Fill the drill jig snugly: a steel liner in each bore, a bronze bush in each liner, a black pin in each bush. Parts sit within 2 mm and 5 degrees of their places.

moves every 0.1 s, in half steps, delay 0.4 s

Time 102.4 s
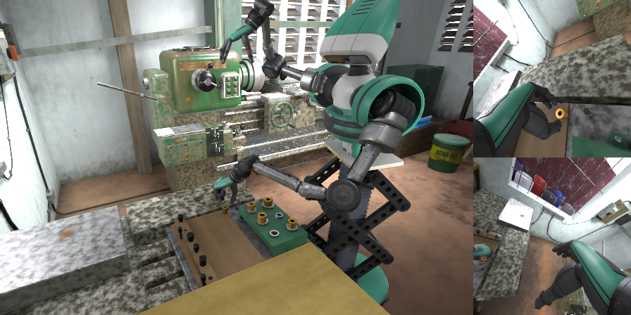C524 R498522542500600501401500489096t515488623i521606624m504606625r487607622l472604602e543534600 L486650479501600501589499454031t515476624i524430625m507430625r490459565l478460557e578608421

L500500500l500501501
hold
hold
L502512501t500496500i500505500m500505500
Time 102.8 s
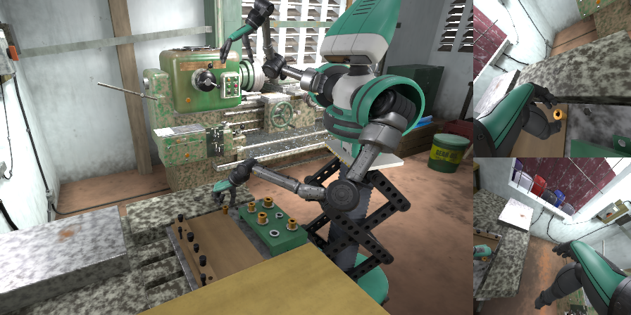C524 R498522542500600501401500489096t515488623i521606624m504606625r487607622l472604602e543534600 L485653479500600501589500454031t515476624i524430625m507430625r490460566l478460559e578609421

L502524501
L502524501i500505500m500505500
L500512500t500497501i500505500m500505500
Li500505500m500505500
Lt500496500i500505500m500506500
Li499501499m500502499
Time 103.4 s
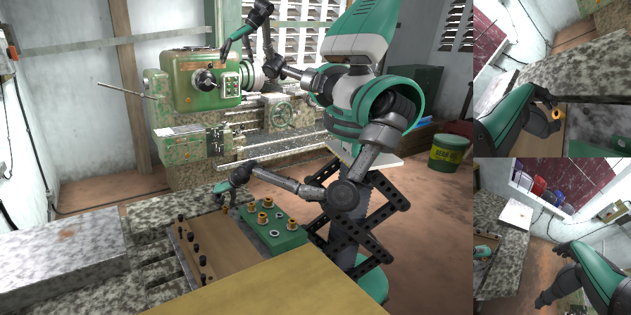C524 R498522542500600501401500489096t515488623i521606624m504606625r487607622l472604602e543534600 L485656479500600501589500454025t515473624i524433625m507433625r490460566l478461560e579609422

Lt501489497i499503499m499503498r500500498l501499498
Lt502483495i499506498m499506497r500500497
Lt502482494i499508497m499508496l501499497
L500500500i498510497m500509496r500500497
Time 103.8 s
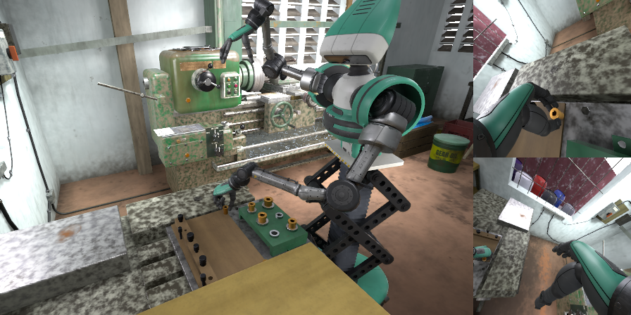C524 R498522542500600501401500489096t515488623i521606624m504606625r487607622l472604602e543534600 L485657479500600501589500454019t515472625i524438626m507438626r490460566l478461560e579610422

L501498498r500500497l500500498
L505486496t501483495m500509497r500500497l500500498
L512472487r500500497l500500498
L528458471500498500500
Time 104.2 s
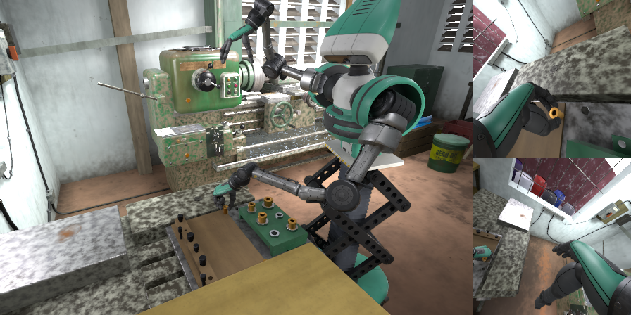C524 R498522542500600501401500489096t515488623i521606624m504606625r487607622l472604602e543534600 L485658479500600501589500454017t515470624i524438625m506438625r490460564l479460558e579610422

L548450453500494500500i499509497r500499497l500499498
L564444438500492500500
L574442428501492498500
L579446424500492497500r500499498l500499498
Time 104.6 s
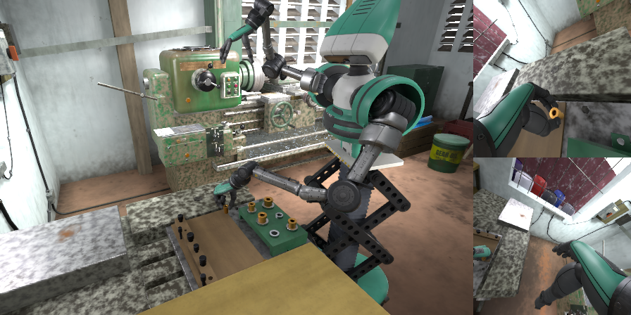C524 R498522542500600501401500489096t515488623i521606624m504606625r487607622l472604602e543534600 L486655478500600501589500454017t515470624i524438625m506438625r490460560l479460555e580609421

L580450422500492497500
L580460422500492497500
L579470421501492498500t500483494r499499499
L578488423501492498500
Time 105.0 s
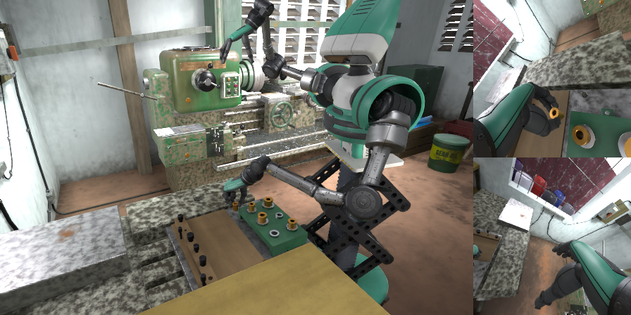C524 R498522542500600501401500489096t515488623i521606624m504606625r487607622l472604602e543534600 L498645466499600501591501458016t515470624i524439625m506438625r490459558l478459553e590607408

L576504424498492499500
L571522432498492499500
L560532444501494498500
L541534463501496498500
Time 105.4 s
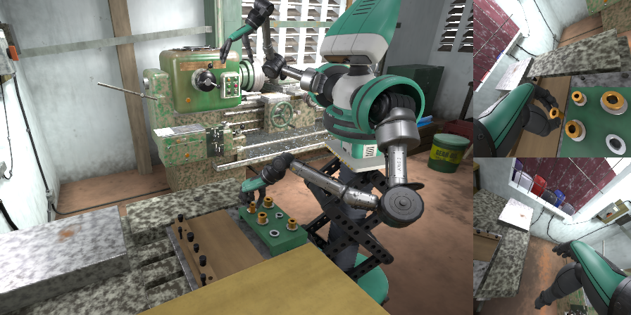C524 R498522542500600500401500489096t515488623i521606624m504606625r487607622l472604602e543534600 L514637451500600501593501464016t515470624i524439625m506438625r490458556l478458551e606599393

L522532479
L509520491
L502510497
hold
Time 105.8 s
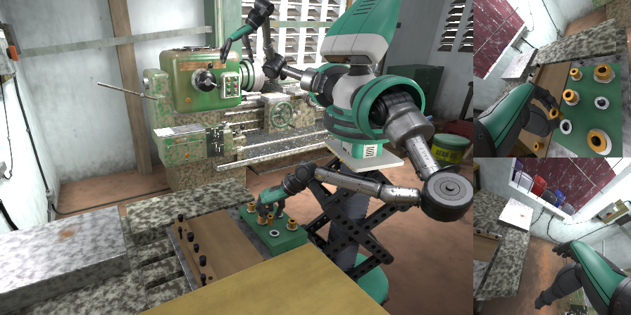C524 R498522542500600501401500489096t515488623i521606624m504606625r487607622l472604602e543534600 L528640437500600501595501469016t514470624i524439625m506438626r489458556l478458551e622583383

hold
hold
L500498503494500505500t502484495r500499500
L500496503490500510500
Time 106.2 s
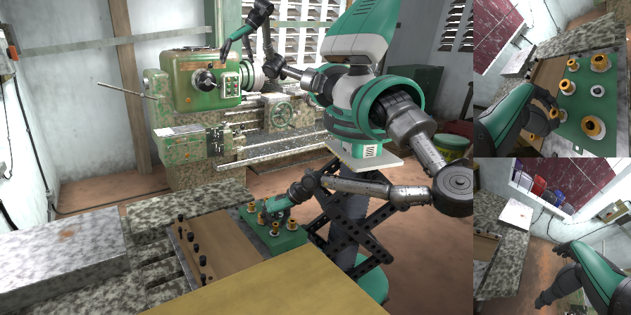C524 R498522542500600501401500489096t515488623i521606624m504606625r487607622l472604602e543534600 L530644434500600501595500469016t514470624i524439625m506438626r489458556l478458551e624580382

L500494503488498513500t502485496i498508498
L500492503490498515500m500508497
L500496503493500510500
Lt501485496
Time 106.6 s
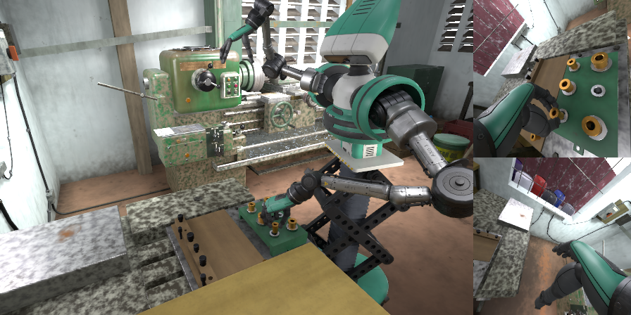C524 R498522542500600501401500489096t515488623i521606624m504606625r487607622l472604602e543534600 L530644434498600498595501469016t514470624i524439625m506438626r490457556l478458551e625581382

hold
hold
L500504497509500494500
L498510496517500490500
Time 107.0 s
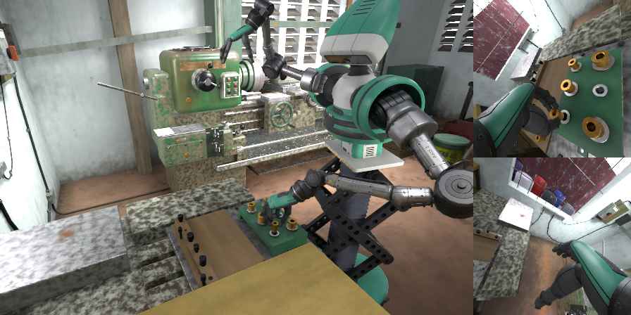C524 R498522542500600501401500489096t515488623i521606624m504606625r487607622l472604602e543534600 L530644435490599492595507470017t515471624i524439626m507438626r490457556l478458551e628583384

L498512496514500490500
L500512497
L501514498
L502516501
L502514501
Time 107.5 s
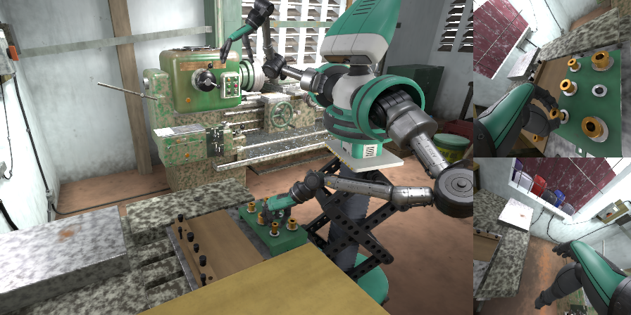C524 R498522542500600501401500489096t515488623i521606624m504606625r487607622l472604602e543534600 L530645434494600498595505470017t515471624i524439626m507439626r490457556l478458551e627582383

hold
hold
L501504498t500489497i499505498m500505498
L500498500t500496499i500502499m500502499
